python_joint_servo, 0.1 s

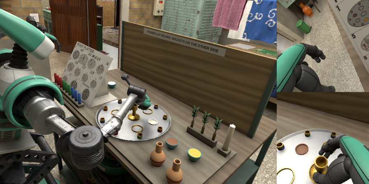R joints 60 86 -40 117 -84 50 -144, 539 -261 83, -1 51 -86, 100 4 0, 42, tips 15 18 124, 24 75 126, 6 75 125, -10 40 65, -22 39 59. L joints 91 113 -47 121 97 -79 23, 410 456 203, -1 0 -100, -98 -17 1, 67, tips 15 -6 125, 24 -88 126, 6 -88 125, -10 -40 66, -22 -39 60. Torso joints 153. Base. Camera -71 -927 620, 61 65 -45, 75 -66 7
right.servo_j([1.043, 1.501, -0.691, 2.036, -1.464, 0.865, -2.521])
right.gripper.move(0.042)
right.move_thumb(0.015, 0.018, 0.124)
right.move_index(0.024, 0.075, 0.126)
right.move_middle(0.006, 0.075, 0.125)
right.move_ring(-0.010, 0.040, 0.065)
right.move_little(-0.022, 0.039, 0.059)
left.servo_j([1.587, 1.970, -0.817, 2.106, 1.690, -1.373, 0.395])
left.gripper.move(0.067)
left.move_thumb(0.015, -0.006, 0.125)
left.move_index(0.024, -0.088, 0.126)
left.move_middle(0.006, -0.088, 0.125)
left.move_ring(-0.010, -0.040, 0.066)
left.move_little(-0.022, -0.039, 0.060)
torso.move(0.153)
base.move(0.000, 0.000, 0.000)

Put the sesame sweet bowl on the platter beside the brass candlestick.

right.servo_j([1.045, 1.500, -0.690, 2.035, -1.462, 0.869, -2.521])
right.move_ring(-0.010, 0.041, 0.065)
right.move_little(-0.021, 0.039, 0.060)
left.move_index(0.023, -0.088, 0.126)
left.move_ring(-0.010, -0.039, 0.066)
left.move_little(-0.021, -0.039, 0.060)
